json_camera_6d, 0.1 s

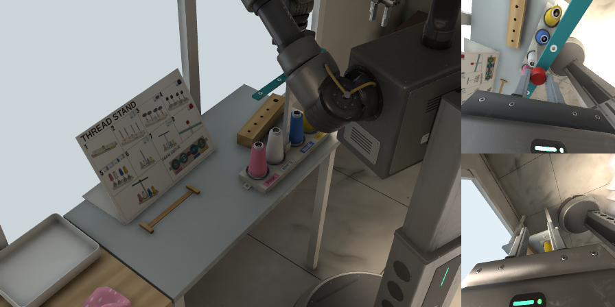R 491 -445 1931, 0 73 68, 65 51 -56, 38. L 176 -252 1694, 0 74 67, 90 30 -33, 31. Camera 1309, 0 -74 -68
{"right": {"position": [0.491, -0.445, 1.931], "rotation": [0.757, -0.444, 0.480, 0.654, 0.514, -0.556], "gripper": 0.038}, "left": {"position": [0.176, -0.252, 1.694], "rotation": [0.445, -0.605, 0.660, 0.895, 0.298, -0.331], "gripper": 0.031}}

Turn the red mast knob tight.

{"right": {"position": [0.491, -0.445, 1.932], "rotation": [0.758, -0.443, 0.479, 0.652, 0.514, -0.557], "gripper": 0.038}, "left": {"position": [0.176, -0.252, 1.695], "rotation": [0.833, -0.378, 0.404, 0.553, 0.565, -0.613], "gripper": 0.022}}
